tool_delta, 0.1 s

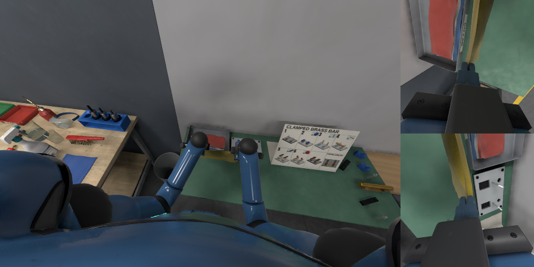R 209 695 354, 5 94 33, 14 -34 93, 2. L 8 696 385, 5 94 33, -14 33 -93, 2. Base. Head 9 54. Camera 1731, 0 81 58, 100 0 0

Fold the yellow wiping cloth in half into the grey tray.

R525516505497500500498 L474485504503500500498 B500500500
